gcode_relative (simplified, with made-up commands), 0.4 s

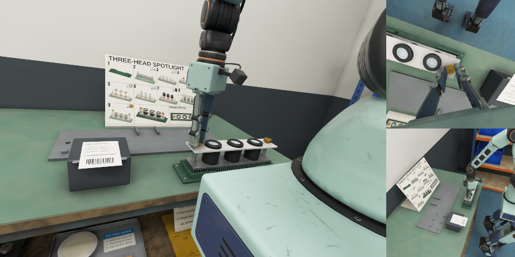R 362 23 110, 0 0 -100, -55 83 0, 23. Base. Camera -36 254 291, 83 -45 -33, -42 -90 15

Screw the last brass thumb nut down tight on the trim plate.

G91 G1 X0.0 Y0.0 Z0.0 A0.0 B0.0 C0.2 S33.8
